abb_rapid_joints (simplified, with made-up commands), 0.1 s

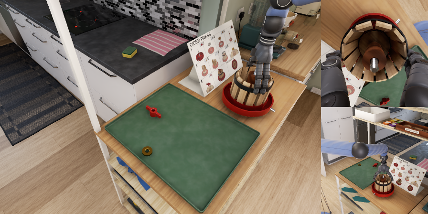R joints 102 58 -122 97 -68 4 -17, 736 -502 157, -1 -1 -100, -82 58 0, 152, tips 0 -98 173, 15 96 175, -15 96 175. Torso joints 904. Base. Camera 295 295 736, 61 -38 -69, -53 -85 -1
MoveAbsJ [102.4,57.8,-122.4,97.1,-68.2,3.6,-16.7], v10, fine, tool0;
g_MoveTo 152.3;
Set_thumb [0.0,-98.2,173.1];
Set_index [15.2,95.9,175.1];
Set_middle [-15.2,96.2,174.8];
Set_torso [904.2];
Set_base [0.0,0.0,0.0];

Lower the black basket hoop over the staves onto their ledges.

MoveAbsJ [101.7,58.2,-121.0,97.3,-69.1,3.0,-16.8], v60, fine, tool0;
Set_thumb [0.0,-78.0,180.4];
Set_index [15.2,81.3,180.1];
Set_middle [-15.2,78.0,181.7];
